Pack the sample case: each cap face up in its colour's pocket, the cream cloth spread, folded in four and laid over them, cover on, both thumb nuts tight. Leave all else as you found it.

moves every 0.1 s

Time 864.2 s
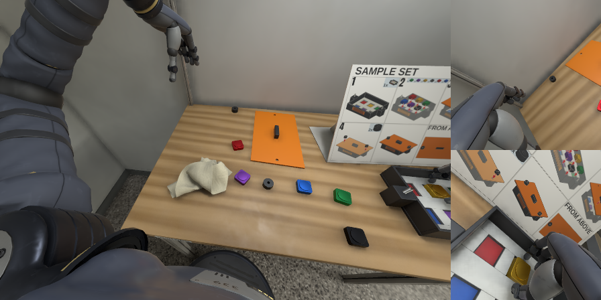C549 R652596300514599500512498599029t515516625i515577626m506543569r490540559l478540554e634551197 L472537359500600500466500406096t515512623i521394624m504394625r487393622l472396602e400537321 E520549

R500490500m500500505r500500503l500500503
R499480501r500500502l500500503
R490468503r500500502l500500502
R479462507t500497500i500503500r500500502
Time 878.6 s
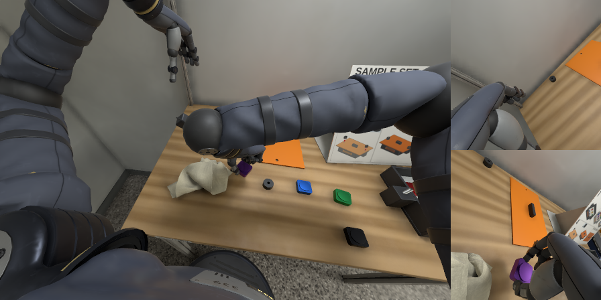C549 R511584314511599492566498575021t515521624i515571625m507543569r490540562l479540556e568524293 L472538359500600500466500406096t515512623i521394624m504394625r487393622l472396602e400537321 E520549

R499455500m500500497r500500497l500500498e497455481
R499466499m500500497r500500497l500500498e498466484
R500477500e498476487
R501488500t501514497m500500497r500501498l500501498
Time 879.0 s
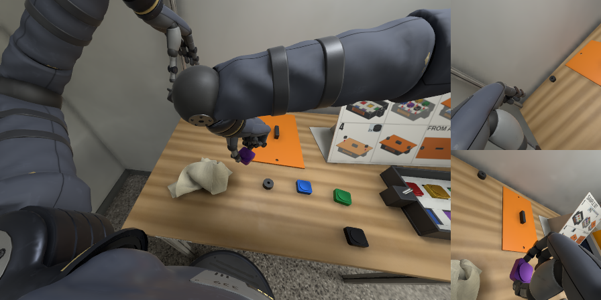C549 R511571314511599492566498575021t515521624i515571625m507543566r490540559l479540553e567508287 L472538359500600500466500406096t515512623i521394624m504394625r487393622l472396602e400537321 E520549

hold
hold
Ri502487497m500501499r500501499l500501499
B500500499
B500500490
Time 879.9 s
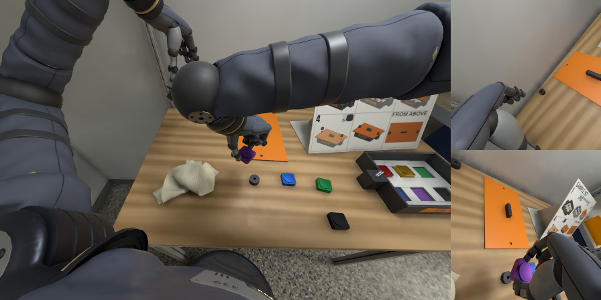C549 R511570314512599492566498575021t515521624i515571625m507544563r490542556l478542551e567508286 L472538359500600500466500406096t515512623i521394624m504394625r487393622l472396602e400537321 E520549

B500500437
B500500444
B500500456
B500500472
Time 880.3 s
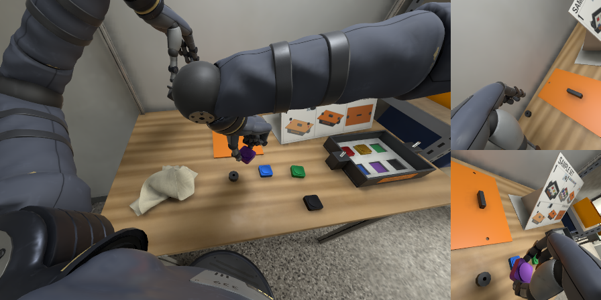C549 R511571314511599492566498575021t515521624i515571625m507544563r490542556l478542551e566508287 L472538359500600500466500406096t515512623i521394624m504394625r487393622l472396602e399537320 E520549

hold
R498499500 L498499499
hold
L499500500
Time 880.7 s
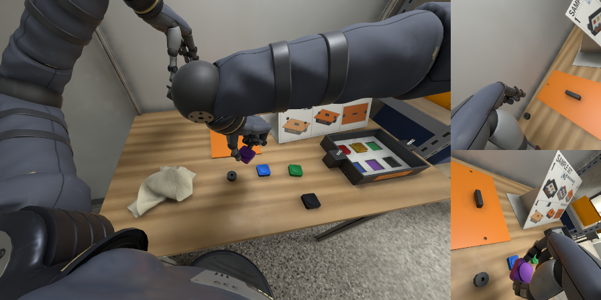C549 R511570314511599492566498575021t515521624i515571625m507544563r490542556l478542551e567508286 L472538359500600500466500406096t515512623i521394624m504394625r487393622l472396602e400537321 E520549

hold
hold
hold
hold
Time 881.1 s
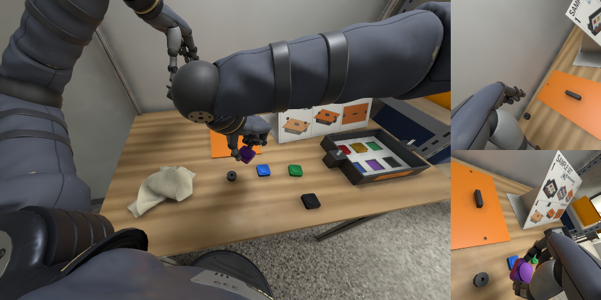C549 R511570314511599492566498575021t515521624i515571625m507544563r490542556l478542551e567508286 L472538359500600500466500406096t515512623i521394624m504394625r487393622l472396602e400537321 E520549

R510500501500498500500
R522501502500495500500e522493490
R536503502500492500500e535488482
R547503503500489500500e548495479
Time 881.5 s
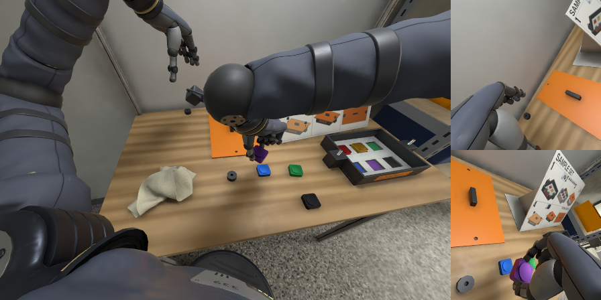C549 R520571315512599493561498579021t515521624i515571625m507544563r490542556l478542551e576505282 L472538359500600500466500406096t515512623i521394624m504394625r487393622l472396602e400537321 E520549

R555503504500487500500e559505476
R558503505500487500500e563511471
R559504505500487500500e562515465
R559504504500486500500e561524461
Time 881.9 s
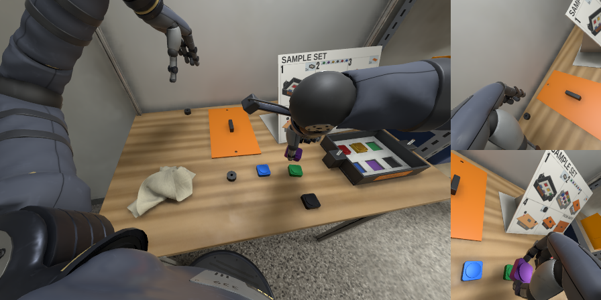C549 R547573317513599496542499591021t515521624i515571625m507544563r490542556l478542551e602509270 L472538359500600500466500406096t515512623i521394624m504394625r487393622l472396602e400537321 E520549

R559504504500486500500e557529456
R560503504500486500500e549529452
R560503505500487500500e542527449
R559504505500487499500e535526449
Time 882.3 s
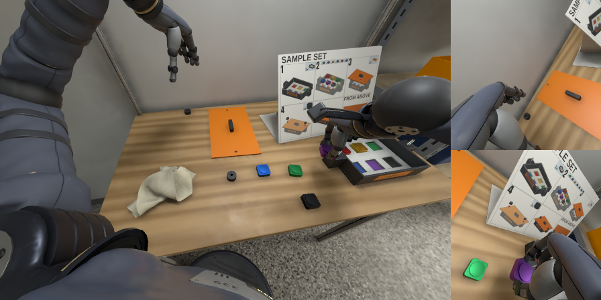C549 R573575320513599498523499597021t515521624i515571625m507544563r490542556l478542551e624521249 L472538359500600500466500406096t515512623i521394624m504394625r487393622l472396602e400537321 E520549

R559504505500486499500e528526450
R559503505500486500500e521525454
R559504504500486500500e515523459
R559505504501486500500e510520465
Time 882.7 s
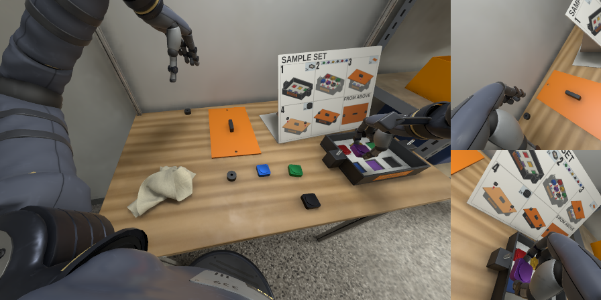C549 R598576322513599501502499600021t515521624i515571625m507544563r490542556l478542551e633532230 L472538359500600500466500406096t515512623i521394624m504394625r487393622l472396602e400537321 E520549

R557506505501485499500
R552509504501484499500
R542512503500488499500
R532515503500493500500
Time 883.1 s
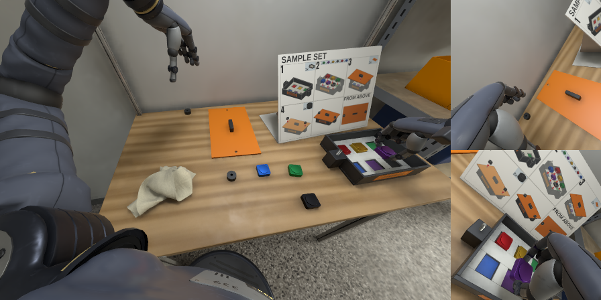C549 R617580323513599503485499599021t515521624i515571625m507544563r490542556l478542551e635539221 L472538359500600500466500406096t515512623i521394624m504394625r487393622l472396602e400537321 E520549

R521520502
R514524501
R507523500
R502519500
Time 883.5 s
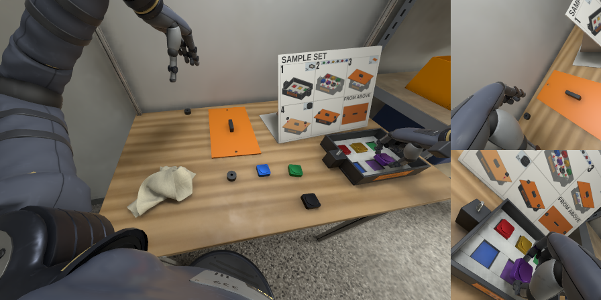C549 R624591324513599504482499598021t515521624i515571625m507544563r490542556l478542551e636542220 L472538359500600500466500406096t515512623i521394624m504394625r487393622l472396602e400537321 E520549

R499511500
hold
hold
hold
R500502502497499502500
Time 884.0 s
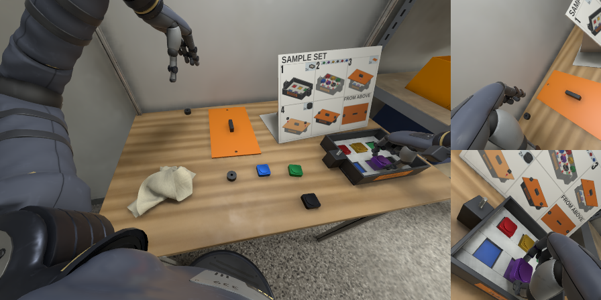C549 R624592324513599504482498598021t515521624i515571625m507544563r490542556l478542551e636543220 L472538359500600500466500406096t515512623i521394624m504394625r487393622l472396602e400537321 E520549

R499505504494499504500e499495513
R499507504492499505500e498493516
R500507502493500505500e498496514
R500505501496500503500e499500507
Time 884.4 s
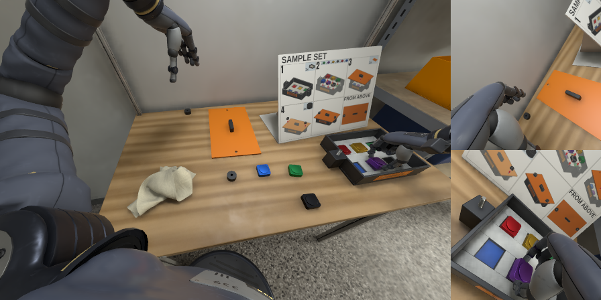C549 R624595325507600495481506598021t515521624i515571625m507544563r490542556l478542551e635541225 L472538359500600500466500406096t515512623i521394624m504394625r487393622l472396602e400537321 E520549

R500503500e500502503
R502502501
R503500503
R502500503
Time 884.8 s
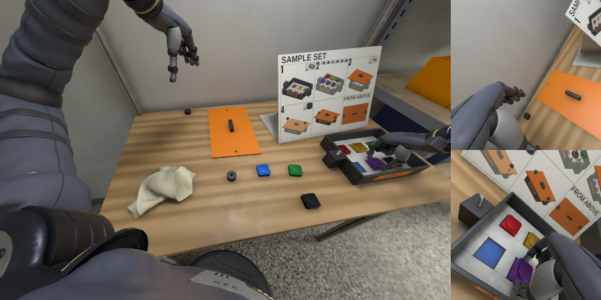C549 R624596326505600493481508598021t515521624i515571625m507544563r490542556l478542551e635542227 L472538359500600500466500406096t515512623i521394624m504394625r487393622l472396602e400537321 E520549

R501501502502500498500
R500501500506500496500
R499502498508500494500t499511498i501490498r500501499
R498502498507500495500t499504500i500497500r500501500
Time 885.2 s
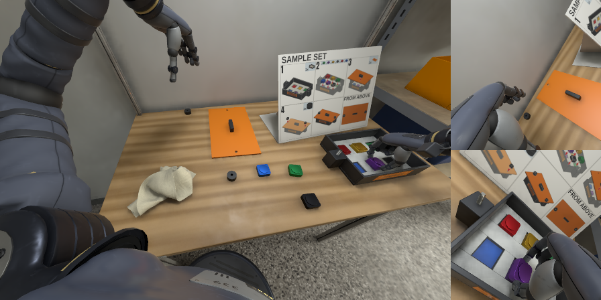C549 R624597326510599500481502598022t517520624i515570625m507544563r490542556l478542551e636543224 L472538359500600500466500406096t515512623i521394624m504394625r487393622l472396602e400537321 E520549

R499501499505500497500t500499500i500501500r500499500
R500498500t500498500i500502500r500499500
R501497501t500497500i500504500
hold
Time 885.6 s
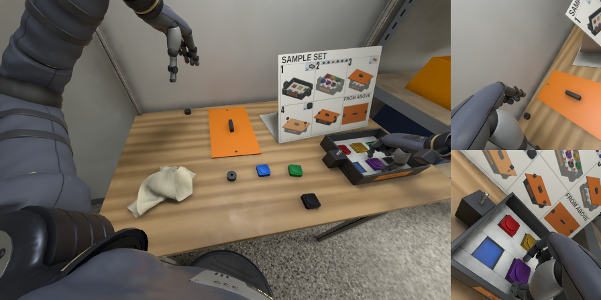C549 R624596326513599504481498598026t517518624i515573625m507544563r490542556l478542551e636543222 L472538359500600500466500406096t515512623i521394624m504394625r487393622l472396602e400537321 E520549

R500499500
Rt499500500i500502500m500499504r500499502l501498502
Rt499500500m500500506r500499506l501497503
R500499500i500502500m500500506r500500505l500498505
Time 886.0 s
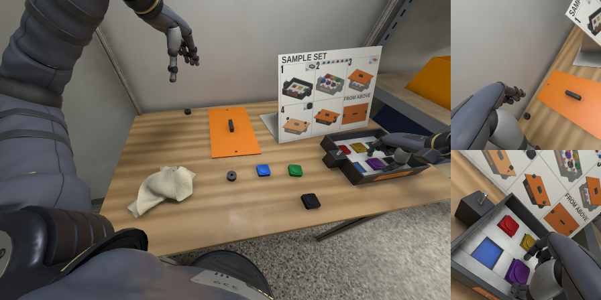C549 R624596326513599504481498598028t516517625i515576625m507544565r490541558l479540552e636543222 L472538359500600500466500406096t515512623i521394624m504394625r487393622l472396602e400537321 E520549

R500490500t499500500m500500506r500500503
R498480499m500499505r500500502l500500503
R491468495m500500504r500500502
R482462491500498500500t500496500i500504500r500500502l501500502
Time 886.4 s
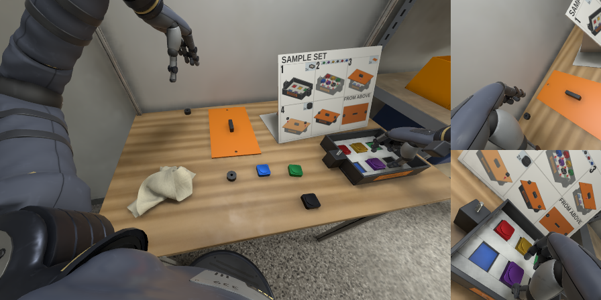C549 R623588325513599504481498598028t515516625i515577625m507543573r490541563l478539557e636541221 L472538359500600500466500406096t515512623i521394624m504394625r487393622l472396602e400537321 E520549

R475470488500489500500r500500502e499490494
R471482486500479500500r500500502l501500502
R468491484500472500500r500500502
R465495482500470500500l500500501
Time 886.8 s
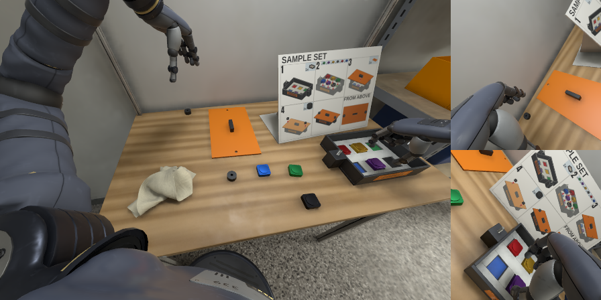C549 R613579320512599507461498592034t515513625i515581625m507544574r490541565l479539559e636539218 L472538359500600500466500406096t515512623i521394624m504394625r487393622l472396602e400537321 E520549

R460497479500469501500
R456499478500469501500
R455500477499469500500
R454501477499469500500
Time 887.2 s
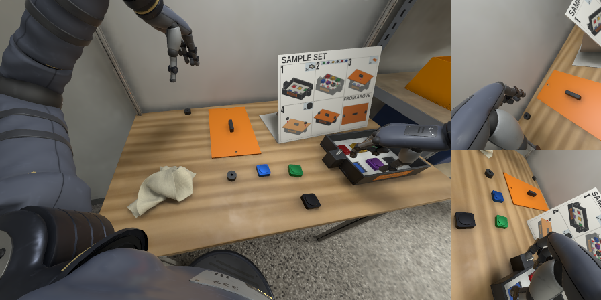C549 R593578310508599512421499561034t515513625i515581625m507544574r490541566l479539560e636541218 L472538359500600500466500406096t515512623i521394624m504394625r487393622l472396602e400537321 E520549

R455501477500469501500e499498511
R456501478500469501500e498494515
R459502480500470500500e498496519
R464504482499470500500e498498522
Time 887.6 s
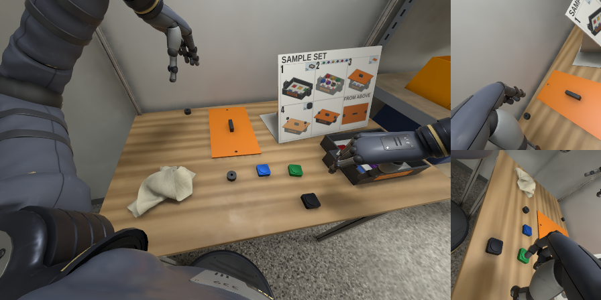C549 R574578301502599515402499519034t515513625i515581625m507544574r490541566l479539560e635539224 L472538359500600500466500406096t515512623i521394624m504394625r487393622l472396602e400537321 E520549

R471506486499473501500
R477507489500478501500
R479513489500488500500
R479518490500496500500
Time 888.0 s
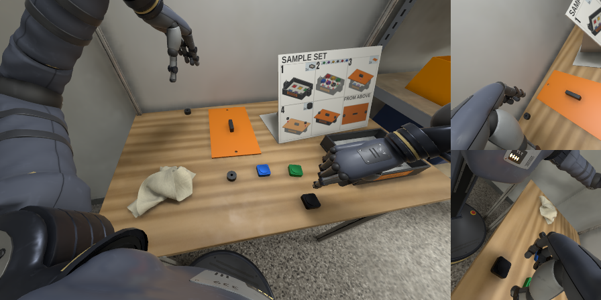C549 R562582295497599514401499488034t515513625i515581625m507544574r490541566l479539560e634540232 L472538359500600500466500406096t515512623i521394624m504394625r487393622l472396602e400537321 E520549

R486520493
R495518497
R500512499
hold
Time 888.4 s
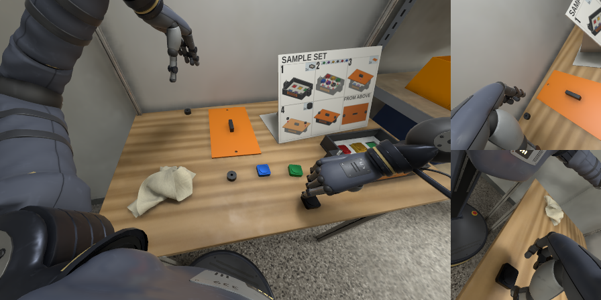C549 R559589294497599514401498488034t515513625i515581625m507544574r490541566l479539560e634542233 L472538359500600500466500406096t515512623i521394624m504394625r487393622l472396602e400537321 E520549

R500500500
hold
R500501500t500501500i500499500
R502506499t500506500i500495500m500500499r500500499l500500499
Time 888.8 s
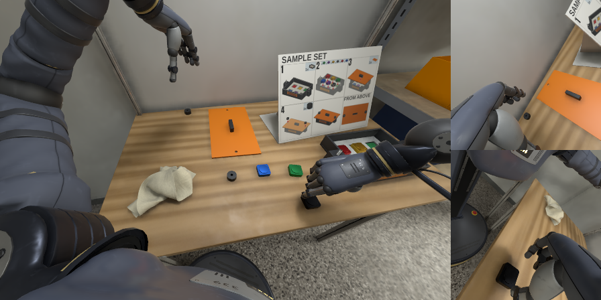C549 R559590294496599514401498488034t515513625i515580625m507544574r490541566l479539560e634542233 L472538359500600500466500406096t515512623i521394624m504394625r487393622l472396602e400537321 E520549

R504513498t500501500i500499500m500500501r500499500l501500500
R504517499500499500500t500505500i500495500m500499500
R503518499i500496500m500500501r500500501e499503501
R501516499t500504500i500495500
